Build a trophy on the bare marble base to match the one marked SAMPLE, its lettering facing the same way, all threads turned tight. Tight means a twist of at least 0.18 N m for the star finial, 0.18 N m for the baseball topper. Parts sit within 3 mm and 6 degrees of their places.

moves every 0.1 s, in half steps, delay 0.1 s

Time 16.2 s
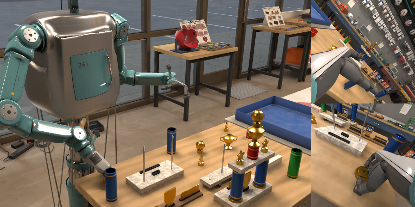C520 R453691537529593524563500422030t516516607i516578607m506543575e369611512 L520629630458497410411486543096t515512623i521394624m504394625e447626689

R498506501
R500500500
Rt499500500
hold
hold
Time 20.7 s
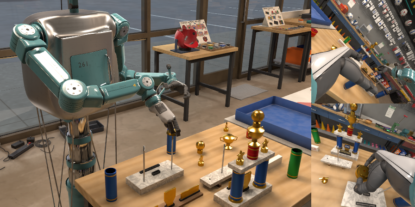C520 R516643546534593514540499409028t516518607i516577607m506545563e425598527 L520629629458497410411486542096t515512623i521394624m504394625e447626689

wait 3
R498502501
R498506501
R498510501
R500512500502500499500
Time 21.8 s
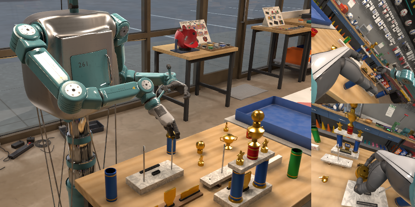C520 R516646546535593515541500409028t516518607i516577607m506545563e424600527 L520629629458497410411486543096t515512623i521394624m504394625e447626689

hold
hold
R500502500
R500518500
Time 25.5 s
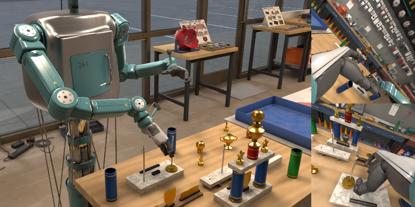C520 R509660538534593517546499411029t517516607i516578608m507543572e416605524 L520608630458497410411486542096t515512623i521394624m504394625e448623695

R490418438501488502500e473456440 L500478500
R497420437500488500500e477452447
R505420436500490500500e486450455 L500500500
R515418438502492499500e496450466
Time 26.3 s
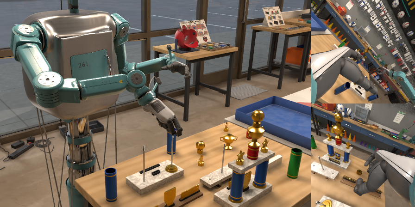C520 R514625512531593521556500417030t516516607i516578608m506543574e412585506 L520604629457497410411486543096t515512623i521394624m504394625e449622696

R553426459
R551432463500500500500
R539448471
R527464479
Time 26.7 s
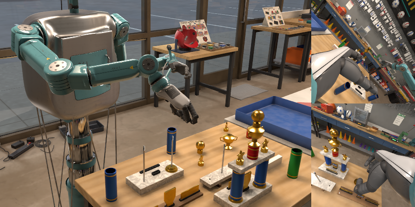C520 R525609504531593522556501417030t516516607i516578608m506543574e422575509 L520604629458497410411486543096t515512623i521394624m504394625e449622696

R514480488
hold
hold
hold
R500502500
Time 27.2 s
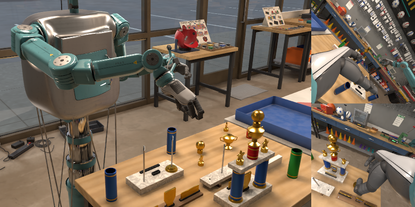C520 R527606502531593521556500417030t516516607i516578608m506543574e425571511 L520604629457497410411486543096t515512623i521394624m504394625e449622696

R500508500 L500506500
R500518500e503528501 L500516500e501514502
R500530500e504550503 L502528499e502526504
R500540500e506562503 L502538499e501536502
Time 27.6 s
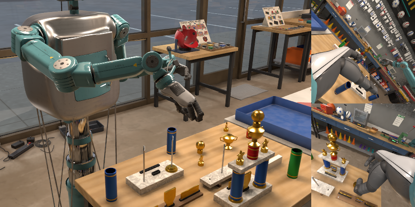C520 R527609502531593521556500417030t516516607i516578608m506543574e425574511 L520607629457497410411486543096t515512623i521394624m504394625e449623696

R502546499e505564504 L500546500e497538499
R500554500e505566504 L500552500e496540497
R500548500500500500500e505560502 L500546500e499538498
R502542499e504556500 L500542500e499538498
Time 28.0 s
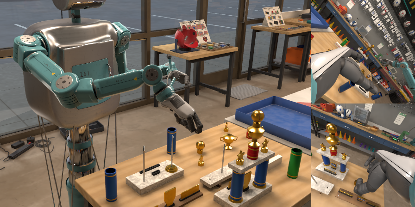C520 R527619502531593521556500417030t516516607i516578608m506543574e426588512 L520617629458497410411486542096t515512623i521394624m504394625e449631696

R501540502e504554500 L500540500e500538500
R501538502e505554497 L500538500e500538500
R500540500e505554497 L500540500e500538500
R500544500e505556497 L500542500501500502500e499538498
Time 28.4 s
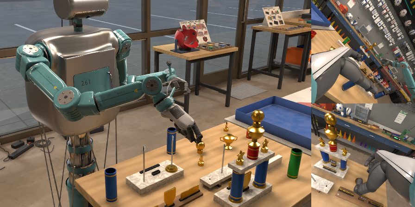C520 R527628502531593521556500417030t516516607i516578608m506543574e427600511 L520626629458497410411486542096t515512623i521394624m504394625e449639696

R500542500e505554497 L500540500e501538497
R500540500e505554497 L500540500e501538497
R500542500e506556499 L500542500e499538498
R500540500e506554499 L500540500e499538498
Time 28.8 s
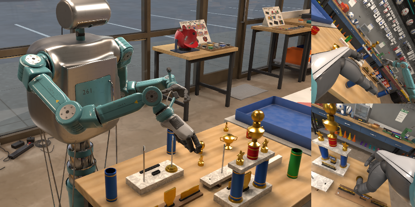C520 R527637502531593521556500417030t516516607i516578608m506543574e428612511 L520635629458497410411485542096t515512623i521394624m504394625e449648695

R500538500e507552496 L500538500e501538497
R500540500e508556498 L500540500e501538497
R500542500e506558499 L500542500e500538496
R500542500e507558501 L500540500e500538496
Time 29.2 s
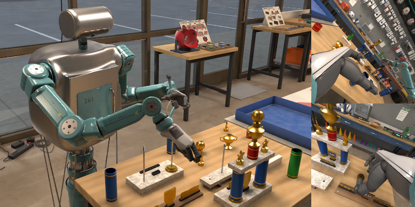C520 R527646502531593521556500417030t516516607i516578608m506543574e429624510 L520644629458497410411485542096t515512623i521394624m504394625e448656695

R499540498e507558501 L500540500e498536496
R500536500e510558502 L500538500e498536496
R500528500e513556503 L500530500499500498500e499536498
R499518503e513546504 L500520500e500528500
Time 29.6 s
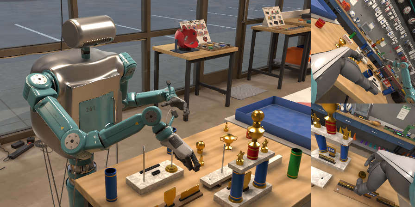C520 R527654502531593521556500417030t516516607i516578608m506543574e430637510 L520652629458497409411486542096t515512623i521394624m504394625e448664694

Re508526507 Le500514500
L498502501
hold
hold
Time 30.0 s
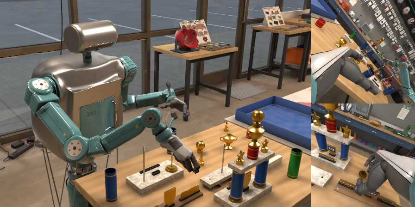C520 R527655502531593521556500417030t516516607i516578608m506543574e432643511 L520653630458497410410486542096t515512623i521394624m504394625e448667694

hold
hold
R500500500e494488485
Re487470466
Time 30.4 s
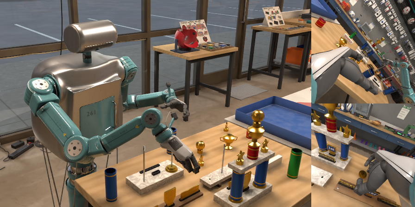C520 R527655502531593521556500417030t516516607i516578608m506543574e432643511 L520654630458497410411486542096t515512623i521394624m504394625e448667694

Re484458456
Re484452456
Re484450461
R500500500e487446466
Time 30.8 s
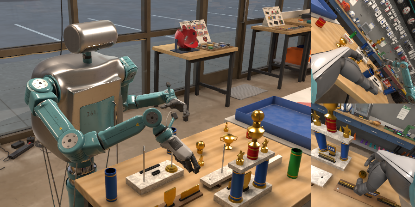C520 R527655502531593521556500417030t516516607i516578608m506543574e429635503 L520654629458497410411486542096t515512623i521394624m504394625e448668694

Re490444472
Re492442475
Re494440480
Re494440485
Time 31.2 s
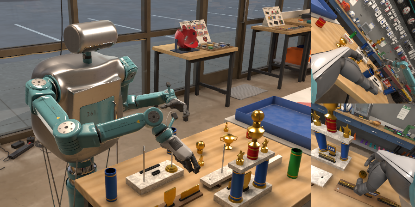C520 R527655502531593521556500417030t516516607i516578608m506543574e427623497 L520654630458497410411486542096t515512623i521394624m504394625e448668694

Re497440490
Re499438494
Re501448497
R499500498
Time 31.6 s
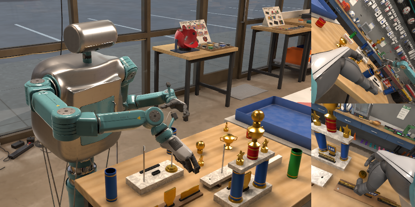C520 R527655502531593521556500417030t516516607i516578608m506543574e427610495 L520654629458497410411486542096t515512623i521394624m504394625e448667694

hold
hold
R502502499
R504512487
R508524471
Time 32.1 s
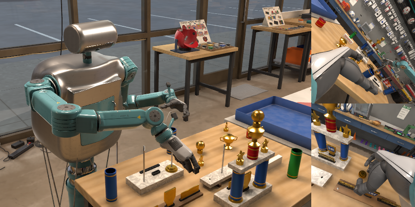C520 R527655502531593521556500417030t516516607i516578608m506543574e427607494 L520654630458497410411486542096t515512623i521394624m504394625e448668694

R514538452
R520550438
R520560438500498500500e516530514
R515566447499494498500e517532516
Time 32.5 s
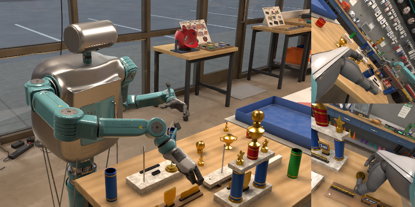C520 R530663492531593522556501417030t516516607i516578608m506543574e428612496 L520654630458497410411486542096t515512623i521394624m504394625e448668694

R510576463497492499500
R505586479497490499500
R504574491499492498500
R503550496499496498500
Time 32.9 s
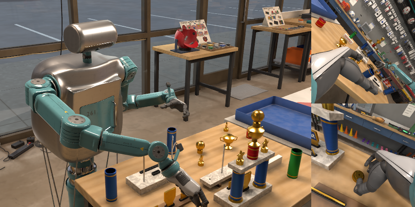C520 R532679484529593523561500421030t516516607i516578608m506543574e432620500 L520654630458497410411486542096t515512623i521394624m504394625e448667694

R499524498500498500500
R500510500
hold
hold
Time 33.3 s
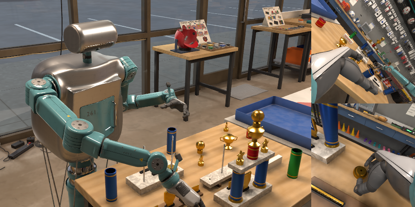C520 R533686483529593524563500422030t516516607i516578608m506543574e433625502 L520654629458497410411486542096t515512623i521394624m504394625e448667694

hold
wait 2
R502500499
R505502497
R510504497
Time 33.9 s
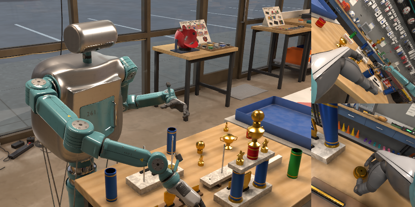C520 R533686483529593524563500422030t516516607i516578608m506543574e433625502 L520654629458497410411486542096t515512623i521394624m504394625e448667694

R510506497
R508508498
R507510496
R506510499
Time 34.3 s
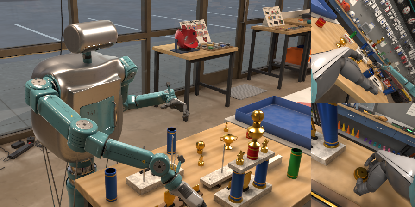C520 R535688483529593524563500422030t516516607i516578608m506543574e436626505 L520654629458497410411486542096t515512623i521394624m504394625e448667694

R504510500
R504510498
R502510499
R500512500
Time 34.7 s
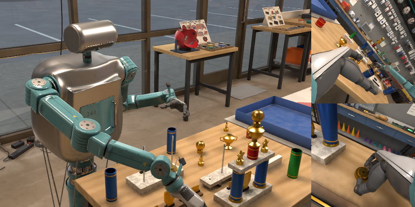C520 R536690482529593524563500422030t516516607i516578608m506543574e438627508 L520654629458497410411486542096t515512623i521394624m504394625e448667694

R499512498
R500508500
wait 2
Ri500497500
Ri500495500
